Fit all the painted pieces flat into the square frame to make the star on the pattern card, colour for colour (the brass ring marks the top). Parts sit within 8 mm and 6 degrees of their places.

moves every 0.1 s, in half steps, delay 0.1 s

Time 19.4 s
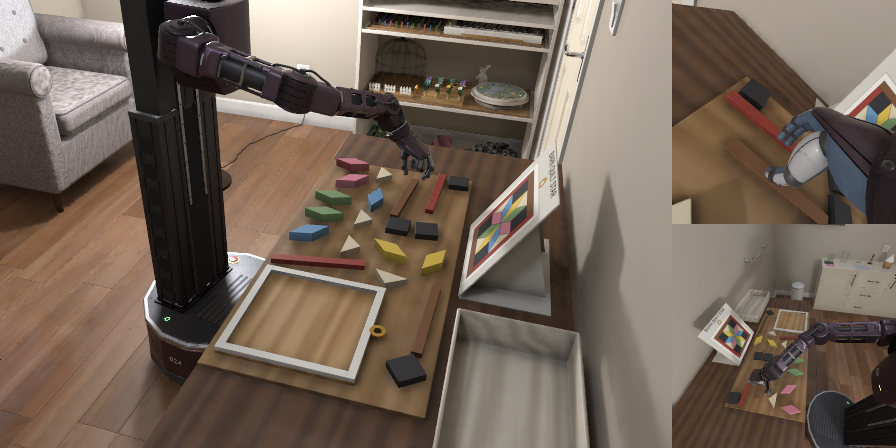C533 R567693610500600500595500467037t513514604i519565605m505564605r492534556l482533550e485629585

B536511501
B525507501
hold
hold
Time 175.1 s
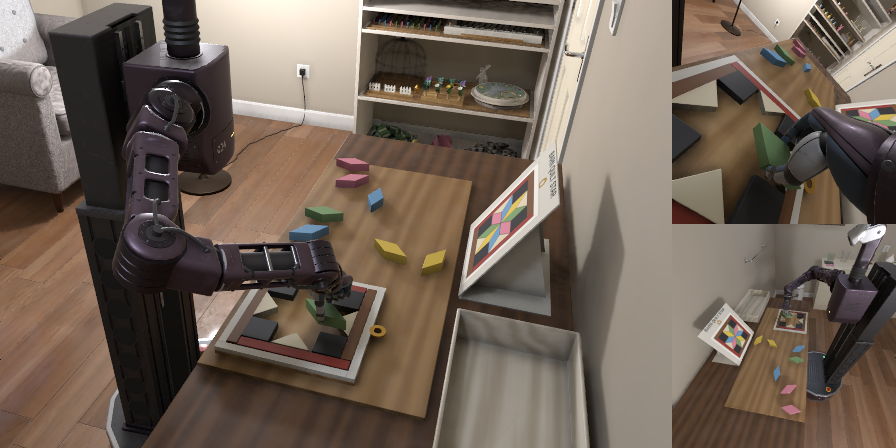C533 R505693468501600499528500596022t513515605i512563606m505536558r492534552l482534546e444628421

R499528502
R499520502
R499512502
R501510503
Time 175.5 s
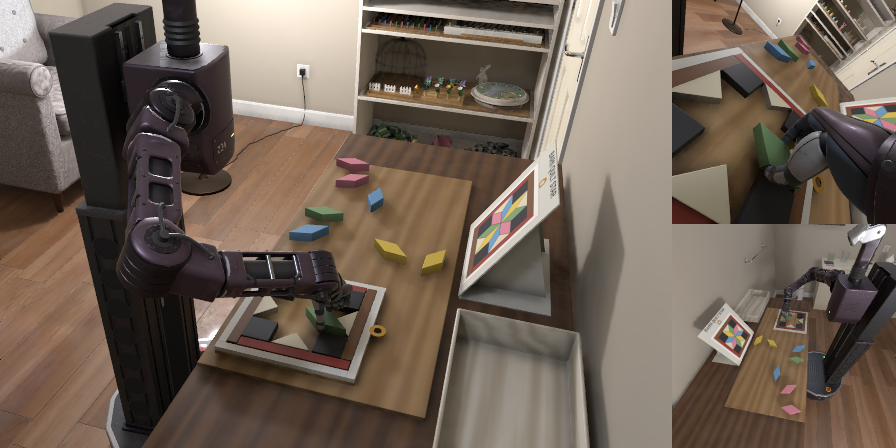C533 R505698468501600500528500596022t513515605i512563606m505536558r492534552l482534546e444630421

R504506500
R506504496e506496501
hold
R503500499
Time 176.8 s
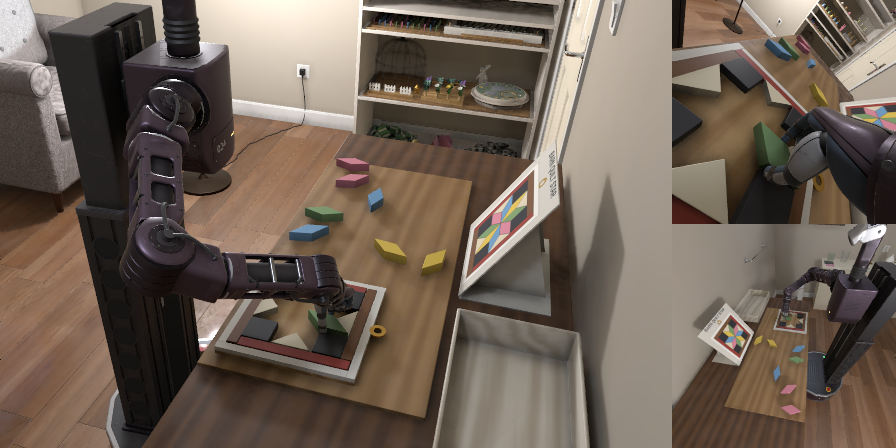C533 R506699468502600500527500596025t514513605i513566606m505536558r492534552l482534546e445630421

Ri500502500
Rt499496500
R500500500
R500490500
R499478502t500495500i500503500m500500501r500500501l500500501
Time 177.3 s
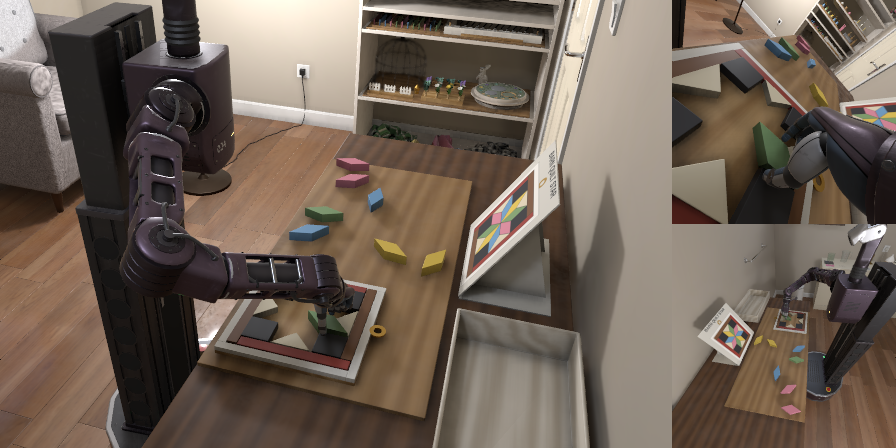C533 R506698468502600500527500596030t513509605i513568606m505536558r492534552l482534546e445630421

R498468504t500498500i500502500m500500503r500500502l500499502
R504464511t500501500m500500504
R520456538500502500500t500502500r500500502l501499502
R537452569500504500500r500500502
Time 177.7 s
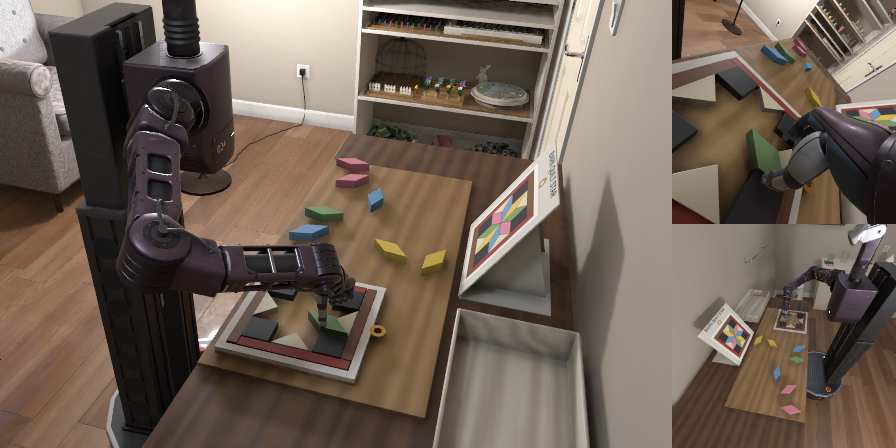C533 R508691470502600500527499596032t513508605i512570606m505536561r492534554l482533548e446628421

R549462590500506500500m500500501l500500501
R554480599500506500500i500499500l500500501
R554492604502506501500e586520537
R554498604502506501500e589518545
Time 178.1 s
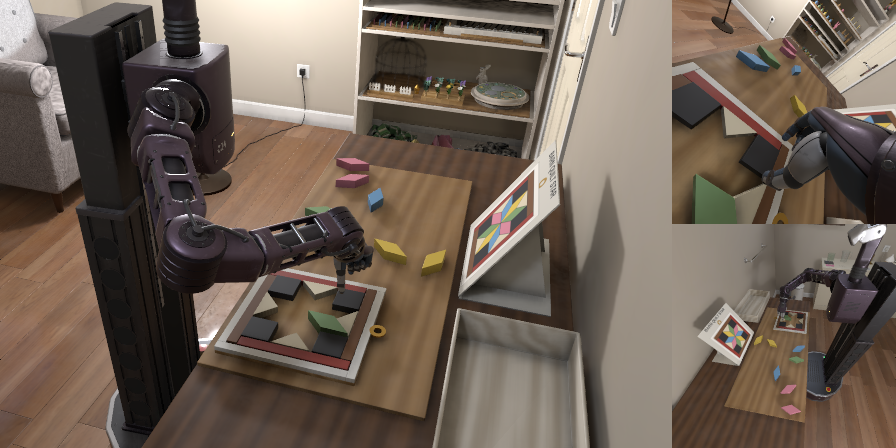C533 R518686489501600500531499595031t513509605i513569606m505536562r492534555l482532550e461632427

R556498604500506500500
R556498604500506500500
R554498604500506500500
R553500601500506500500
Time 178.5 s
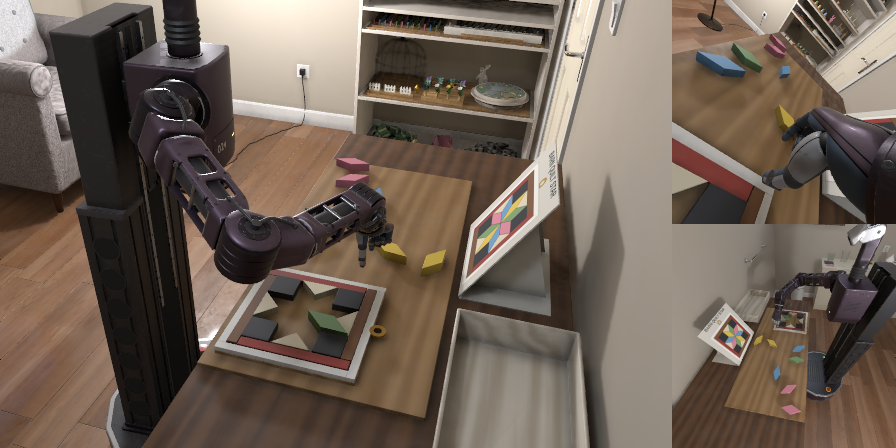C533 R529686510500600500535500594031t513509605i513569606m505536562r492534555l482532550e479635439

R553504601500506500500
R552510598500506500500
R543520583501506498500e549512571
R533528563
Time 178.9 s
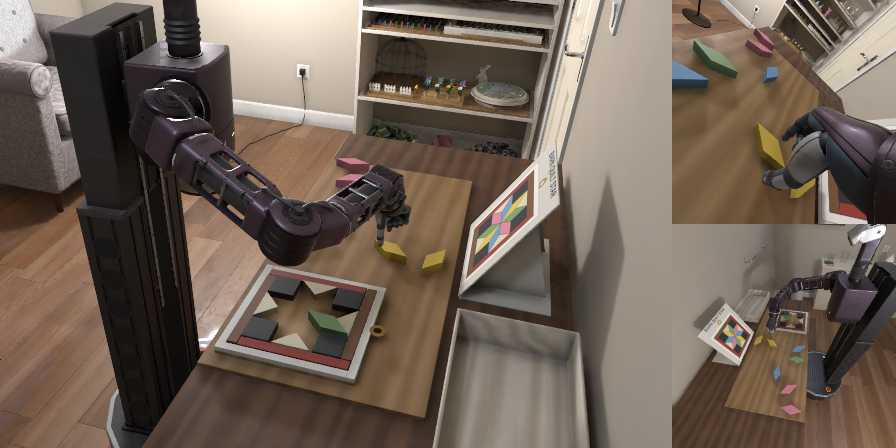C533 R539688530499600500539500592031t513509605i513569606m505536562r492534555l482532550e492638455

R518526537499502497500
R508522517
R502514505
hold
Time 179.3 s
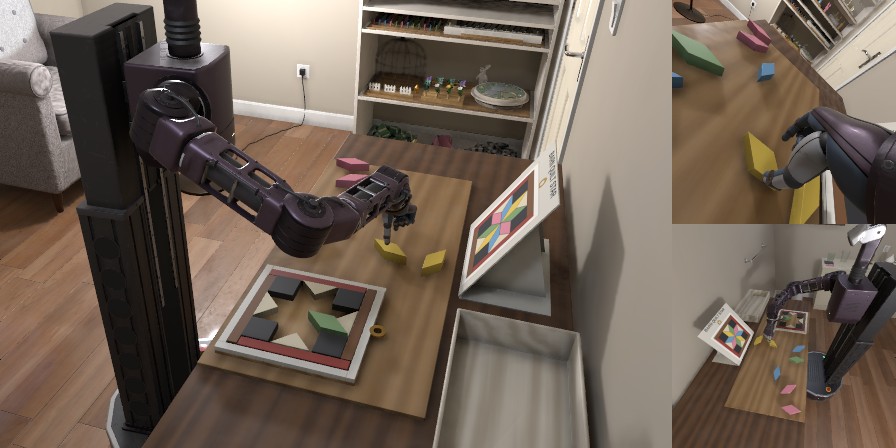C533 R542692535500600500540500592031t513509605i513569606m505536562r492534555l482532550e494641461

hold
hold
R498510504500502500500
R498520504
R498530504
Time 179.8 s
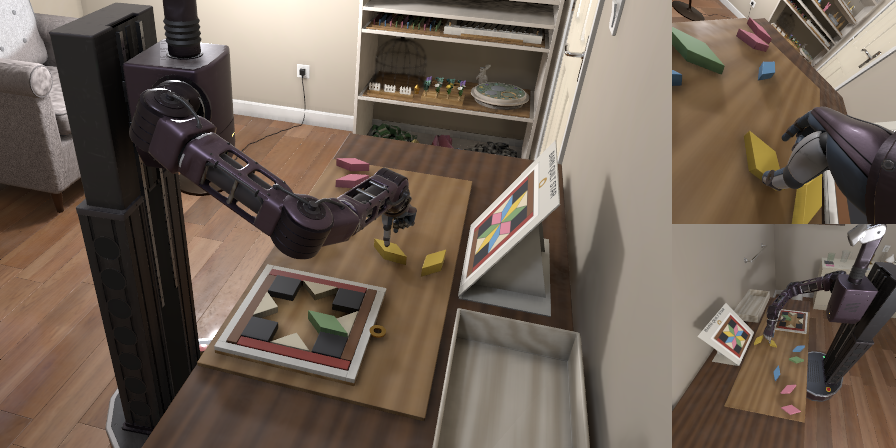C533 R542694535500600500540500591031t513509605i513569606m505536562r492534555l482532550e494642461

R499532502500500500500
R497528501
R499518502t500504500i500496500
R498512504
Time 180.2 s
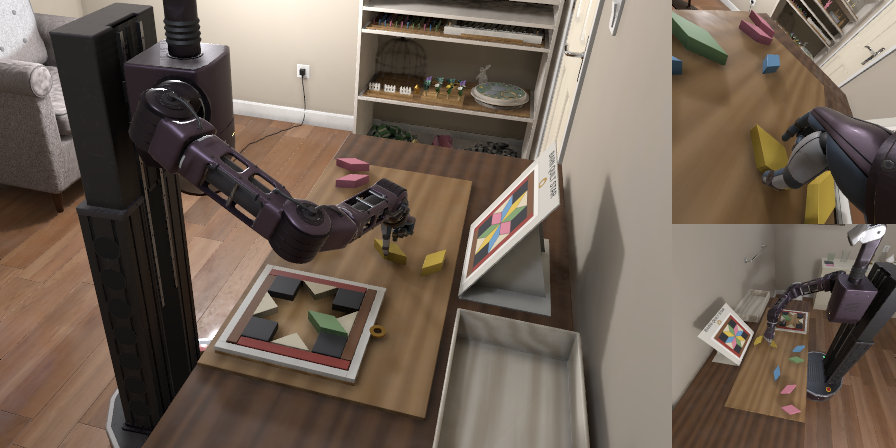C533 R542700535500600500540500591030t513509605i513568606m505536562r492534555l482532550e493645462

R498508504t500504500i500495500
R497504501t499504500i500495500
Rt499504500i500494500
Rt500504500i500493500
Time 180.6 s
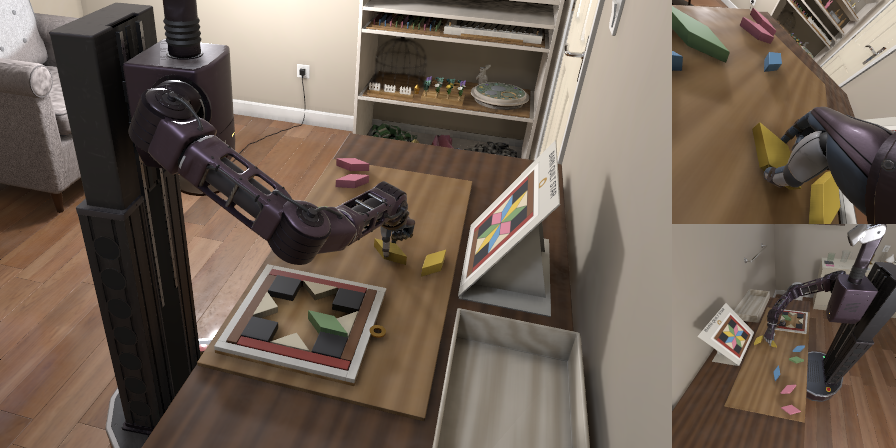C533 R542701535500600500540500592023t512514605i513563606m505536562r492534555l482532550e493645463

R499500502t500502499i500496499
Rt501505499i501494499m500500498r500500499l500501499
Ri501495499r500500498l500500498
Rt501507499i501494499m500500497
R499494502i500494499r500500498l500500498
R499488502
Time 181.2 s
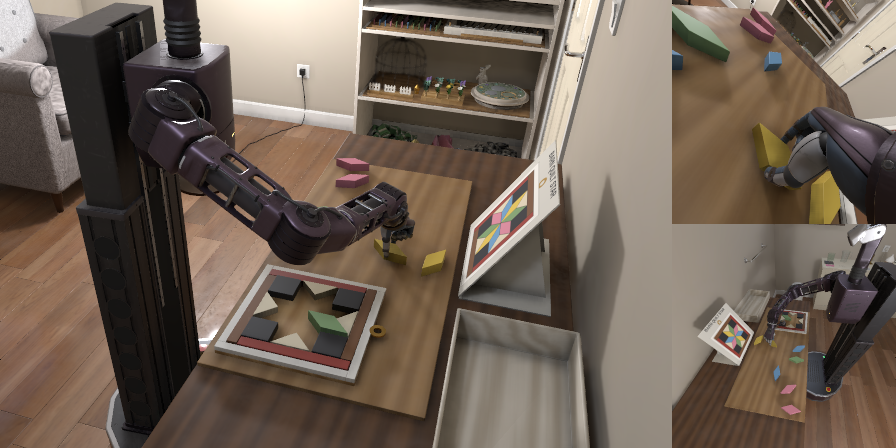C533 R542701535500600500540500591022t513514604i513561606m505536560r492534553l482533548e493645463

R499478502m500500498r500500498
R499472502
R495454496500496500500
R489430486500492500500
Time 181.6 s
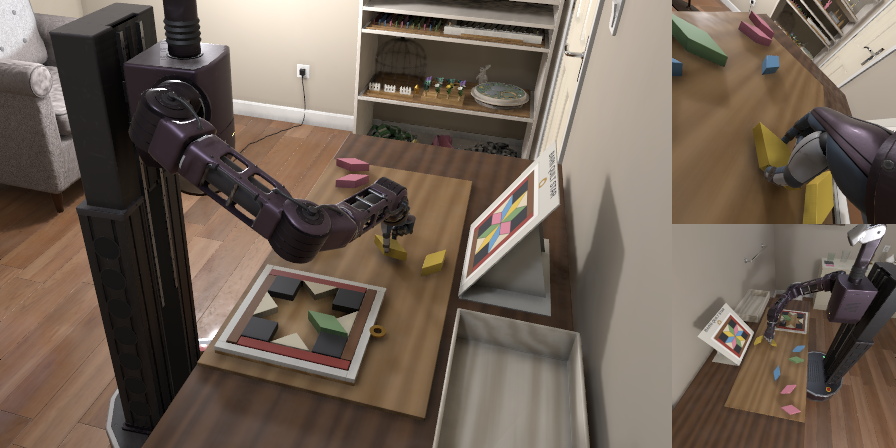C533 R542697535500600500540500592022t513514604i512561606m505536558r492534551l482533547e493642461

R476426465500484500500
R462444443499472502500
R454470427499466502500
R452488423500464500500
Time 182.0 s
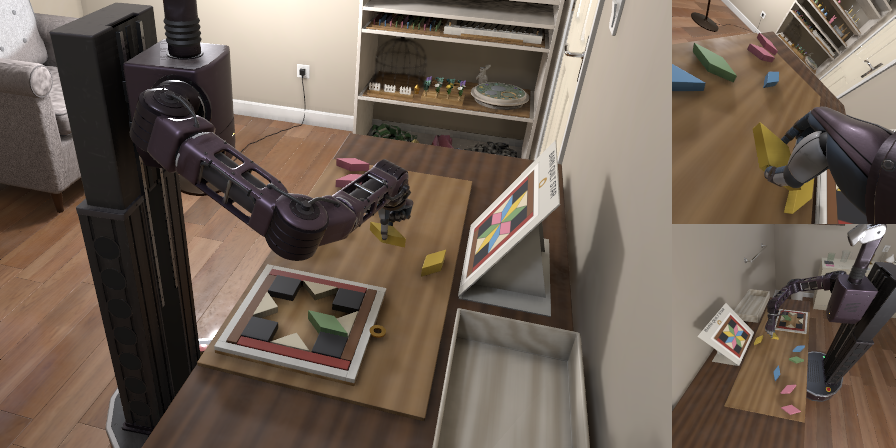C533 R538685528500600500530500595022t513514604i512561605m505536557r492534551l482533547e491637454

R451496420500462500500e455488444
R450500422499462502500e457486450
R450500422499462502500t499506500i501494499r499501499l500501499
R450502422499462502500
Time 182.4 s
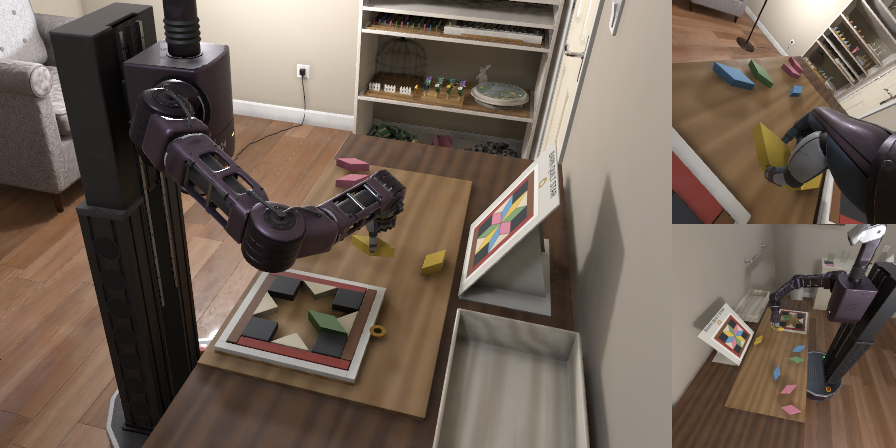C533 R527683510500600500502500600022t513514604i512561605m505536557r492534551l482533547e480634440

R451500420499462502500
R450500422499462502500e459482464
R450504422501462503500e464464464
R450510422499462502500e470456469
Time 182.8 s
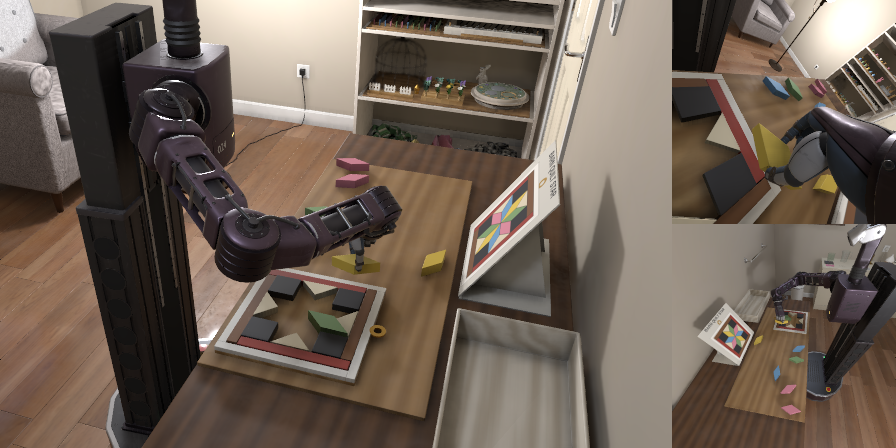C533 R517683493500600500475500597022t512514605i513561605m505536557r491535550l482534546e472630432

R455518429500466500500e476462476
R463528441500472500500e481472483
R476532461499482502500e489488491
R487526481499490502500
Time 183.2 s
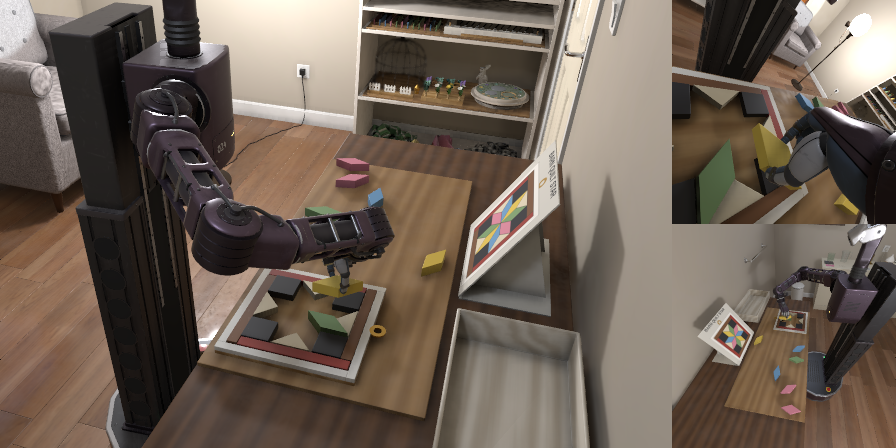C533 R509688480500600501455499589022t512514605i513561605m505536557r491535550l482534546e468625428

R494518495
hold
hold
Rt502506499
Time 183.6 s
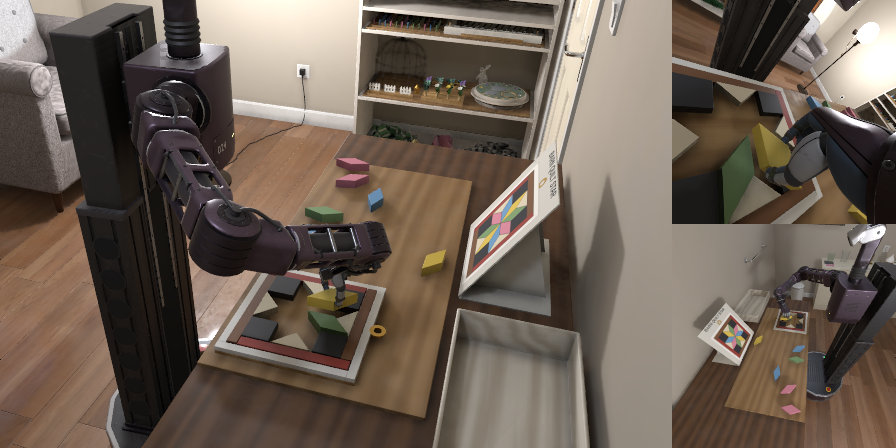C533 R508691478499600501452499588022t512514605i513561605m505536557r491535550l482534546e468626428

hold
hold
R499504502496504498500
R500510504496508498500
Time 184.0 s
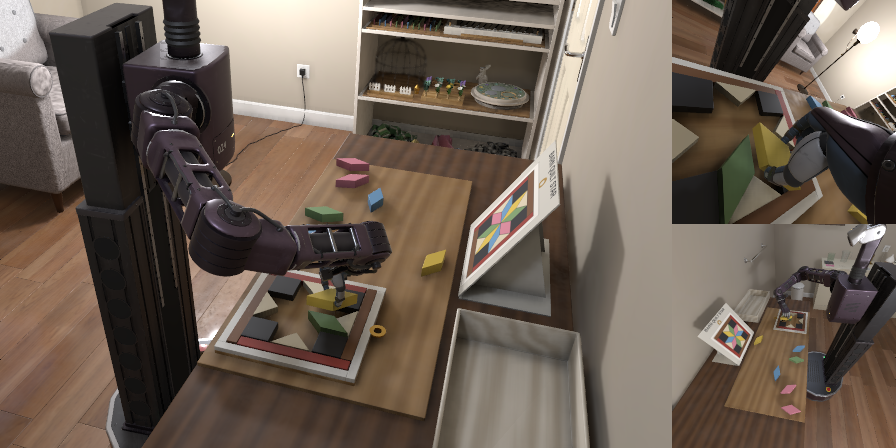C533 R508691478499600500453499588022t513514605i513561605m505536557r491535550l482534546e468626428

R498522504
R499532502498502499500
R499530502t499506499
R499520502
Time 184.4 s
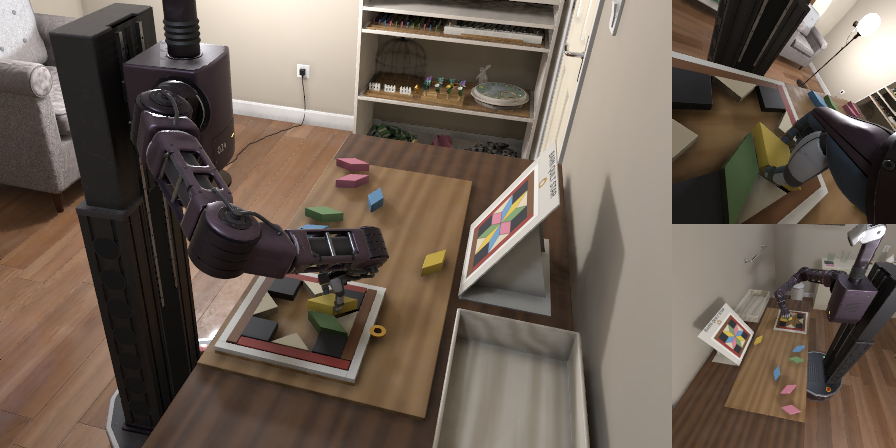C533 R508696478500600499456501590022t513514605i513561605m505536557r491535550l482534546e468628429

R499512502
R499508502
R502504501500498500500
R504502500500496500500
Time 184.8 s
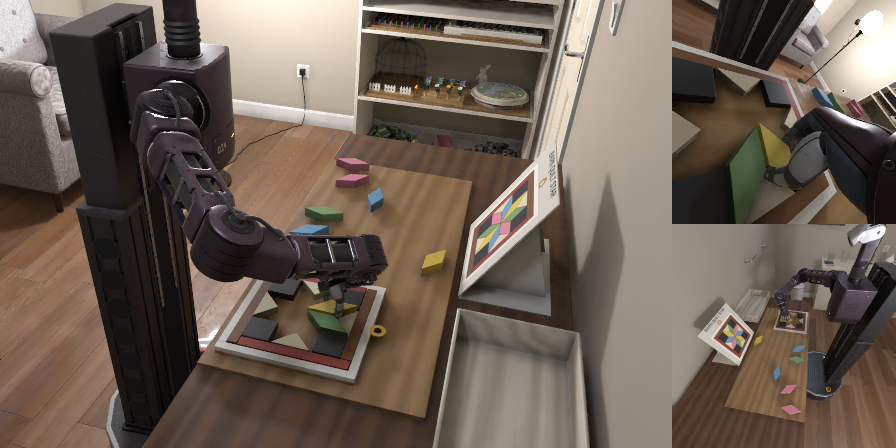C533 R508698478500600499456501590022t512514604i513561605m505536557r491535550l482534546e468629430

hold
hold
hold
R500500500
R500502500503498499500t500505500i500496500
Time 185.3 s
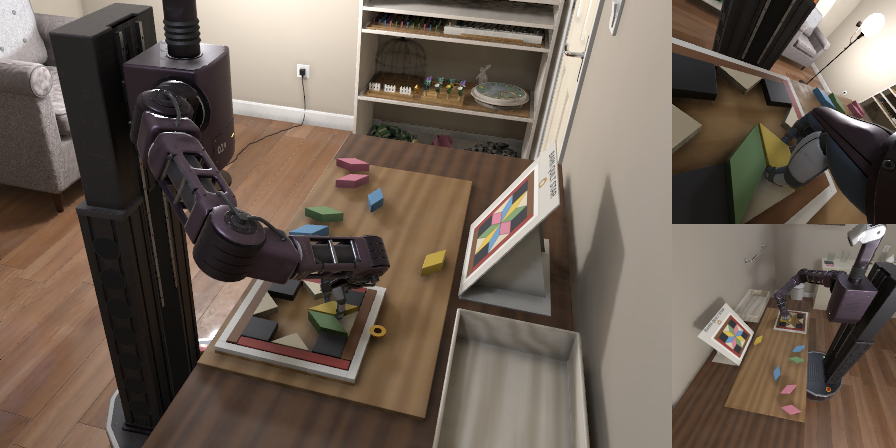C533 R509699478500600499454501589022t512514604i513561605m505536557r491535550l482534546e469629430

Rt500501500i500498500
Rt500499500i500501500
Rt500496500i501503500
Rt500495500
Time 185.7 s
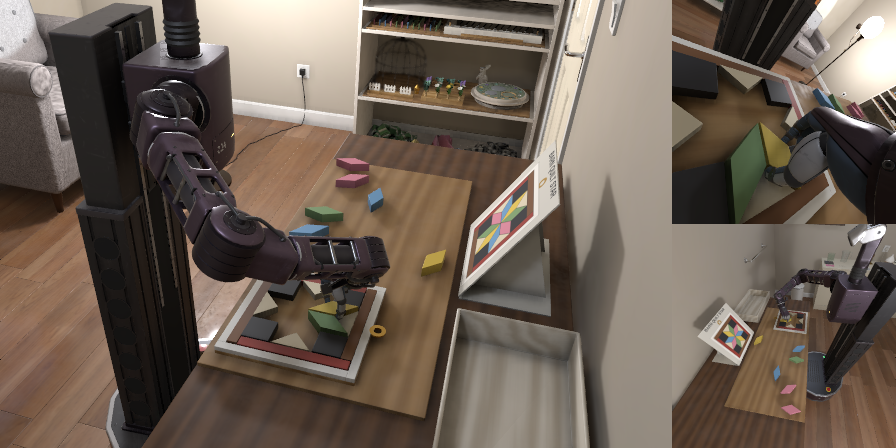C533 R509699478501600500453501588023t513514604i512563606m505536557r491535550l482534546e469630430

Ri500502500
hold
Rt499496500
R500500500t499496500
R499490502t499496500
R499478502t500494500i500504500m500500501r500500501l500500501
